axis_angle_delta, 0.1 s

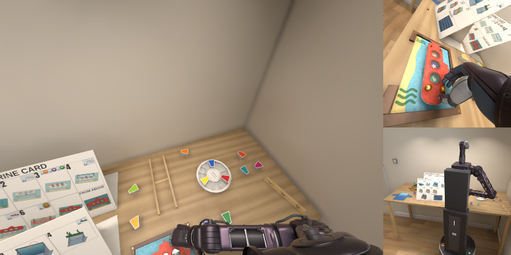R 194 9 29, -2 1 -100, 37 93 0, 23, tips 12 21 104, 21 57 105, 5 56 105, -8 34 52, -18 33 47. Base. Camera 129 -19 724, 68 -14 -71, -21 -98 0

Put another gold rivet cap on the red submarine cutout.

position: 0.0 0.0 0.0; gripper: 2.1; thumb: 0.1 0.1 0.0; index: -0.1 -0.1 0.0; middle: 0.1 0.0 0.0; ring: 0.0 0.0 0.3; little: 0.1 0.0 0.1
base: 0.0 0.0 0.0
